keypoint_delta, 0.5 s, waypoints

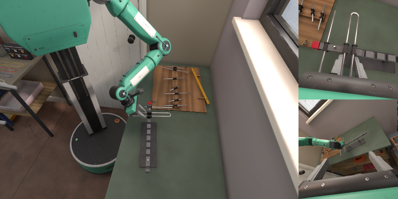R -475 437 354, 87 47 14, -8 41 -91, 110. L -28 770 559, 57 82 -1, -2 0 -100, 29. Base. Camera 908, 0 76 65, 100 -1 0

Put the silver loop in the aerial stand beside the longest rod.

R500500500500500500500500500 L499512501501501528500501470 B500500500
